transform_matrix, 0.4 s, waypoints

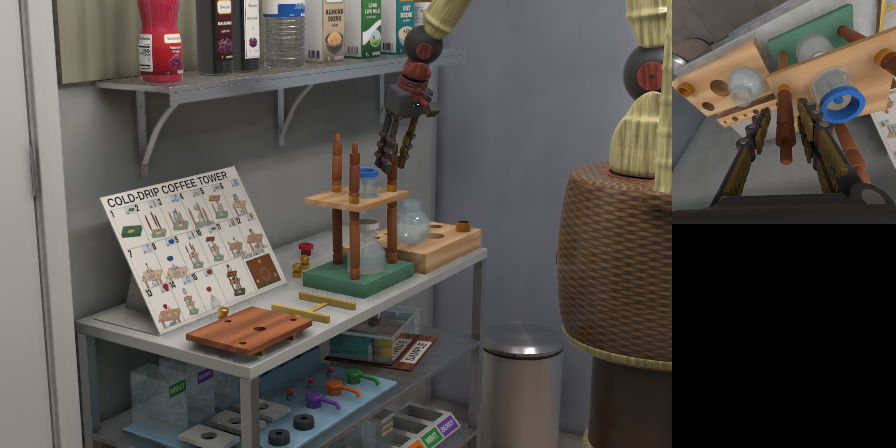R 601 -46 267, 31 -16 -94, 46 89 0, 39. Base. Camera -282 1963 657, 44 -87 -24, -89 -45 0
matrix: -0.834 0.455 0.313 0.601 0.427 0.890 -0.159 -0.046 -0.351 0.001 -0.937 0.267; gripper: 0.039
base: 0.000 0.000 0.000

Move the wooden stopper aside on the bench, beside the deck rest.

matrix: -0.848 0.419 0.324 0.581 0.392 0.908 -0.148 -0.025 -0.356 0.002 -0.935 0.371
